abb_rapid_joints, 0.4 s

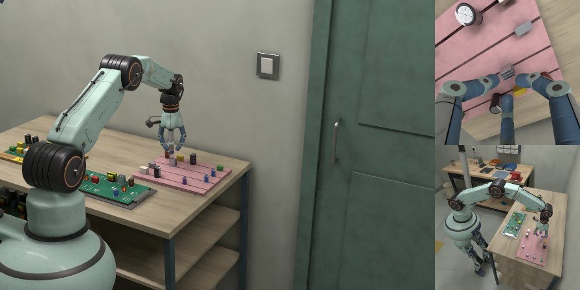R joints -7 54 58 -1 63 -23, 645 76 86, -1 0 -100, 86 50 -1, 27, tips 0 -21 146, 18 10 146, -19 11 147. Torso joints 307. Base. Camera -924 -955 918, 81 43 -40, 47 -88 1
MoveAbsJ [-6.7,53.8,58.2,-1.0,63.1,-23.1], vmax, fine, tool0;
g_MoveTo 26.8;
Set_thumb [0.0,-21.1,146.2];
Set_index [18.5,10.5,146.4];
Set_middle [-19.0,10.9,146.6];
Set_torso [306.6];
Set_base [0.0,0.0,0.0];

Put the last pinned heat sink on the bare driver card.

MoveAbsJ [-6.7,55.3,58.5,-1.0,61.2,-22.1], vmax, fine, tool0;
g_MoveTo 26.7;
Set_thumb [0.0,-21.2,146.2];
Set_index [18.6,10.5,146.3];
Set_middle [-19.1,11.0,146.5];
